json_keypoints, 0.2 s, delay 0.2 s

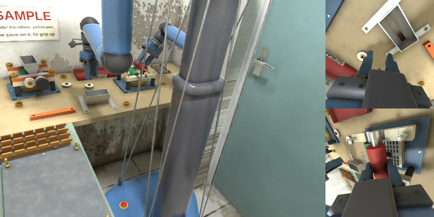R 414 -71 115, 0 58 -81, 0 -81 -58, 37. L 371 208 103, 0 0 -100, -57 82 0, 34. Base. Camera -634 500 572, 70 -50 -51, -52 -85 12
{"right": {"points": [414.7, -140.9, 212.4, 414.2, -47.9, 131.4, 414.2, -94.2, 98.3]}, "left": {"points": [370.6, 207.7, 223.1, 355.2, 229.8, 103.1, 385.8, 185.8, 103.0]}, "base": [0.0, 0.0, 0.000]}

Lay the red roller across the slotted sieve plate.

{"right": {"points": [413.8, -142.0, 207.9, 413.1, -63.1, 116.9, 413.0, -79.6, 104.9]}, "left": {"points": [370.4, 208.0, 223.0, 355.0, 230.0, 103.1, 385.6, 186.0, 103.0]}, "base": [-0.1, 0.0, 0.000]}
